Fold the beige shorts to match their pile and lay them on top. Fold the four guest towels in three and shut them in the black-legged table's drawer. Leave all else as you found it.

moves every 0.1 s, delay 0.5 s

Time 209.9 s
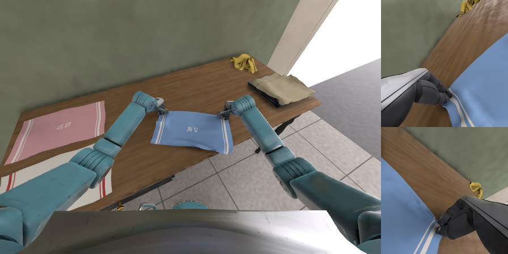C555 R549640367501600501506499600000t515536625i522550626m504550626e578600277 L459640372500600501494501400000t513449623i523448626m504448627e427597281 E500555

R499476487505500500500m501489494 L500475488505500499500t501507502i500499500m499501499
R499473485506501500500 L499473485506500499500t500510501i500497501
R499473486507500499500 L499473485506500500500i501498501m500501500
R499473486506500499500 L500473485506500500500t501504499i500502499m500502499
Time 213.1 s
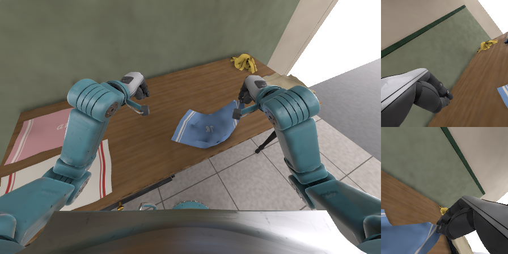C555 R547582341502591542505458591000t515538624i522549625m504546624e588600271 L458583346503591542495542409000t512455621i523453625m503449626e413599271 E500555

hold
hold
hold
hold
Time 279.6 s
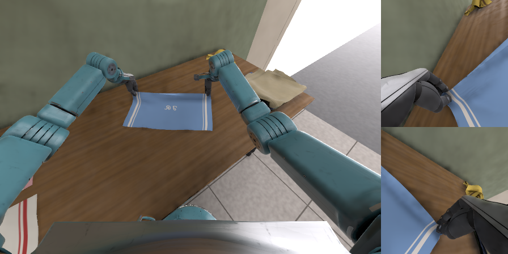C555 R519612384500600492496508600000t516539624i522549625m504546624e552575299 L425612379500600493505493400000t518455621i523443626m506448624e404572289 E500555

hold
hold
hold
R500502501501500500500 L500503501501500500500
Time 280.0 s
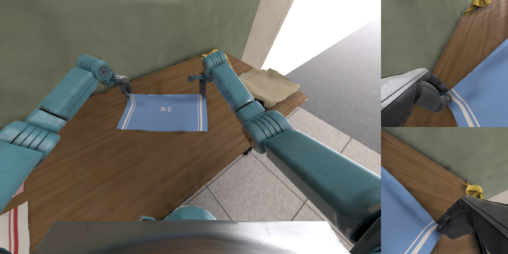C555 R515612383501600492494508600000t516539624i522549625m504546624e550574299 L421612377500600493507493400000t518455621i523443626m506448624e401572287 E500555

R500505503502501500500 L500505503502501500500
R500507504503501500500e504500501 L500507504502501500500
R500506504503501500500e505499501 L500506504502501500500
R501506504503501500500e504500501 L500506503502502500500
R500507503502501501500e503501501 L500506504503502500500
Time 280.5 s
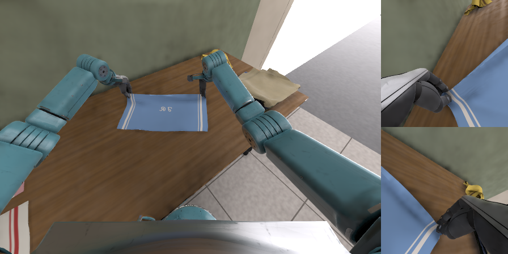C555 R515612383501600492494508600000t516539624i522549625m504546624e550574299 L421612377500600493507493400000t518455621i523443626m506448624e401572287 E500555

R499507503502502501500e503500501 L500507504
R500505504502502500500e502500501 L500506504502501500500
R501503503502501500500e501500500
R500502501501500500500e501501500 L499501501501500500500
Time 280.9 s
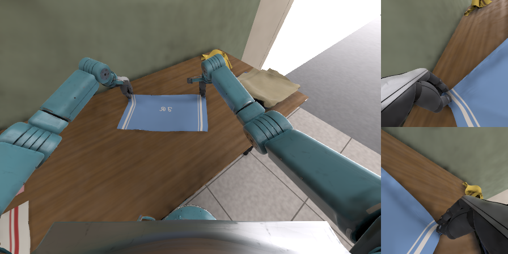C555 R515615385501600496495504600000t516539624i522549625m504546624e552575299 L421615379500600496505496400000t518455621i523443626m506448624e402573287 E500555

hold
hold
hold
hold
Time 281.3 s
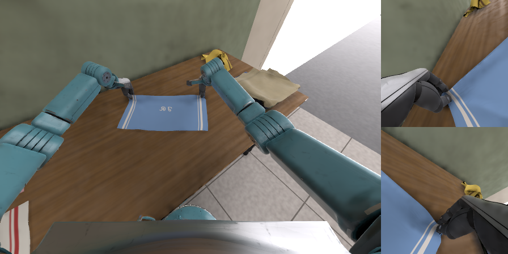C555 R515617386500600499497501600000t516539624i522549625m504546624e553574300 L421617380500600499503499400000t518455621i523444626m506448624e402574287 E500555

R501501500 L500501500
R500502500 L500503500
R500503500
L500503500
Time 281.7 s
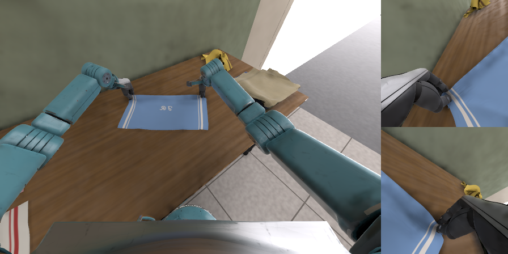C555 R515617387500600500497500600000t516539624i522549625m504546624e553575300 L421617380500600500503500400000t518455621i523444626m506448624e402574286 E500555

hold
R500503500
L500502500
L500503500
hold
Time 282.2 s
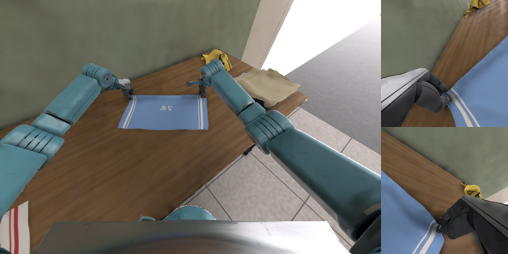C555 R515617387500600500497500600000t516539624i522549625m504546624e553575300 L421618380500600500503500400000t518455621i523444626m506448624e402575286 E500555

hold
R500503500
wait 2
Rt504534482i496477488m501492495 Lt502476487i497523489m499508496
R500503502t502515493i499495497m500507500 L500502501t499496498i498505497m498493500
R500503503t500484501i500521502m500527503 L500502503t498526504i499480501m498474502
R500502504t499469501i500533501m501537502 L499502504t498541503i500473500m499462501
R500501504t500465500i499534498m501530500 L500501504t499545502i500469500m500469501
R500501503t500471498i499521498 L500502503t500534498i500478498
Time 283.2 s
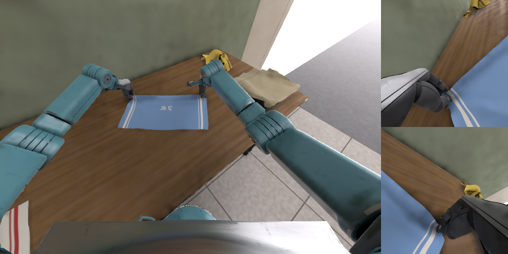C555 R515618387500600500497500600000t516539624i522549625m504546624e553575300 L421618381500600500503500400000t518455621i523443626m506448624e402575287 E500555

R499501503t500481497i499507499 L500502504t500522496i500491499
R499500504i500500501 L500501504t502513497i500498500
R499500504t500498499i500498500 L500501503t500499500
R500501504t500508501 L500501503t500491502
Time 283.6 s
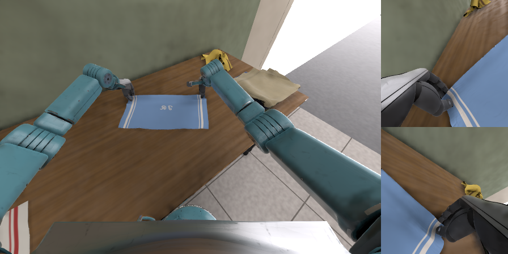C555 R515618388500600500497500600037t515522625i522573627m504575627e552573300 L421618382500600500503500400045t515481625i521423626m504419626e403574287 E500555

R500502504t500510502 L500501504t499489503i500501500m500498500
R500502504t500508502 L500501504
R500504503t500506501 L500501504t499495501
R500504504t500506500 L500501504
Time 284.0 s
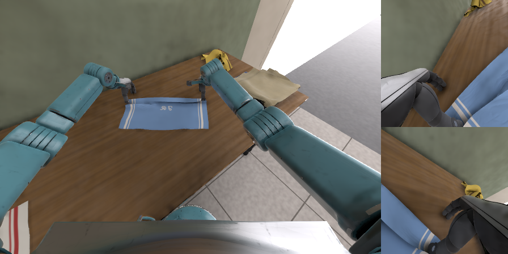C555 R515618389500600500497500600071t515499622i521585626m504584625e550571301 L421618383500600500503500400084t516509622i521409625m504411625e405574288 E500555

R500504504t500507500 L500501504t500496500
R501504504t501507500 L500502504t500496500m500501500
R501503504 L499502504
R501503504t501506500 L499502504
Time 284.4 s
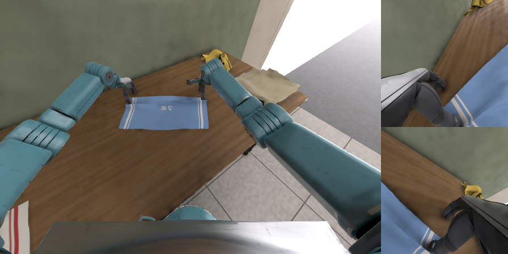C555 R515618391500600500497500600064t515505624i521584625m504584625e549569302 L421618384500600500503500400075t515499624i521410625m504409625e406573290 E500555

R500503504 L500503504
R500503504 L500503504
R500503505 L500503504m500499500
R500503505t500503501 L499503505
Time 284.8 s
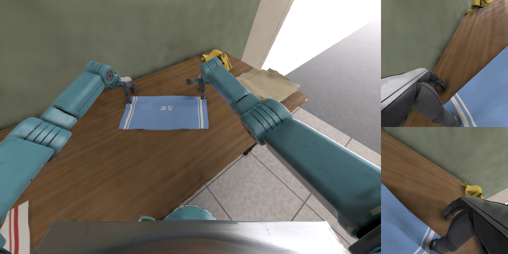C555 R515618392500600499497501600061t515508624i521584625m504584625e547566303 L421618386500600500503500400072t515497624i521410625m504409625e407572291 E500555

R500503504 L499503504t501498500
L499503504
R500504501t500503500 L500503504
R500504501 L500503504m500498500
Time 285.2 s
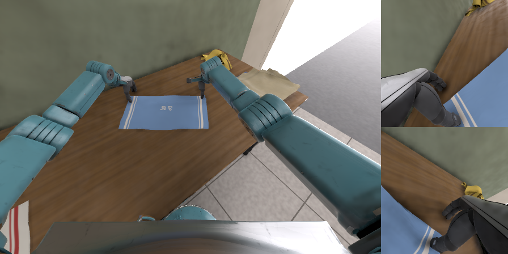C555 R515618394500600499497501600059t515511624i521584625m504584625e544562303 L421618387500600499503499400071t515497624i521410625m504411625e409572292 E500555

Rt500502500 L500503504
hold
Lm499499500
hold
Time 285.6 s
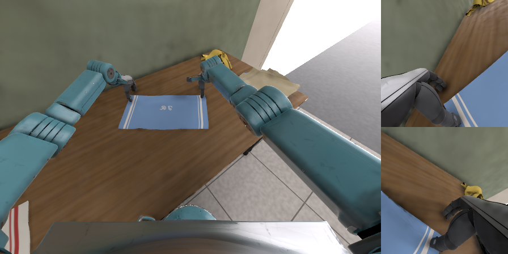C555 R515618395500600499497501600059t515510625i521584625m504584625e542559304 L421618389500600499503499400072t515497624i521410625m504410625e410571294 E500555

hold
R501496500t500503499i500497500m500497500 L499495499t500494500i500505500m500504500
R501489498t501507499i500494500 L499488497m501505500
R500483496t500501500i500498500m500498500e519511500 L499483496t500494500i500505500m501505500
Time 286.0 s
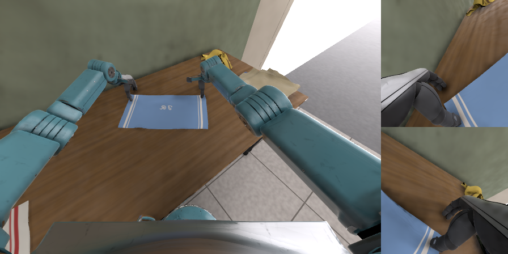C555 R515618395500600499497501600059t515510625i521584625m504584625e542559304 L421618390500600499503499400073t515497624i521410625m504409625e411570294 E500555

R499482495m500499500e517503502 L500482496t500495500i500505500m500505500
R500483496e515499503 L500482496m500505500
R500484495500499500500e515499502 L501484495500501500500t500496500m500501500
R499488490500493500500e520507500 L501488490500508500500t500486499i500509500m500504500
R498494483499486500500e525514496 L502494484500515500500t500497500i500502500m500501500
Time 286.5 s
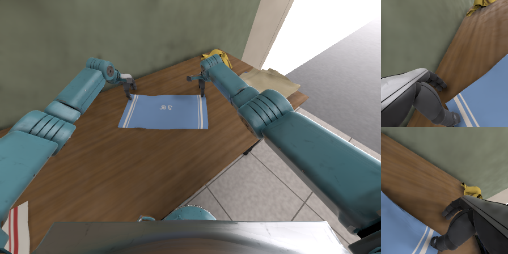C555 R515615394500600500497500600052t515514624i521580625m504582625e547563303 L421615389500600500503500400064t515492624i521414625m504413625e409570293 E500555

R498499479499483500500 L503499482499518500500t500503500i500499500
R498498479500482500500 L504498482500518500500
R499499479500482501500 L504498481500518500500
R498498479499482501500 L503497481500518499500
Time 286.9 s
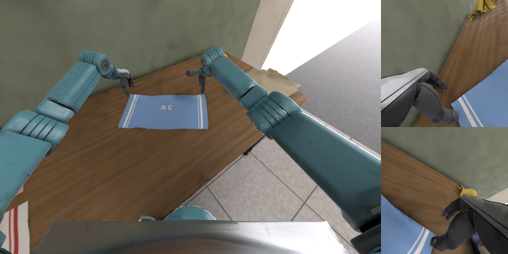C555 R515608392500600500496500600054t515512625i521581625m504582625e554564304 L421608387500600500501500400054t515487624i521418625m504417625e405569291 E500555

R498498479499483500500 L503498482499518499500
R498498480500483500500 L503498482499519500500
R498498480500482500500 L503498481500519500500
R498498480499482500500 L503498481500518500500
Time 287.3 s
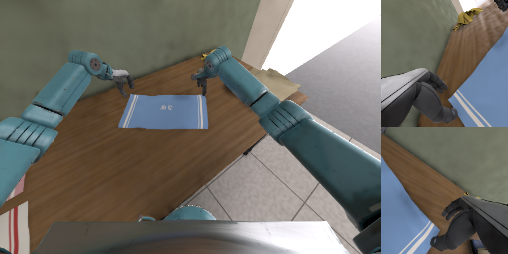C555 R514607383500600501472500596054t515512625i521581625m504582625e565571302 L422607379499600500476500403053t515487624i521419625m504418625e399570286 E500555

R498498480499483500500 L503498482499518500500
R498499479499483500500 L504499482499518499500
R498499479500483501500 L504498482500518499500
R498498480500482500500 L503498481500518500500
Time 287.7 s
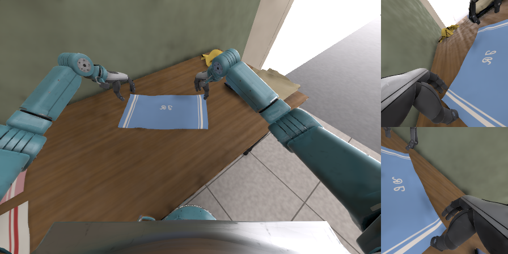C555 R513606374500600501448499586054t515512625i521581625m504582625e572574299 L424606371499600500451500413054t515487624i521419625m504418625e394571282 E500555

R498498480499482500500 L503498481499518500500
R498498479499483500500 L503498481499518500500
R498498479500483500500 L503498482500518500500
R498498479500483500500 L504498482500518500500
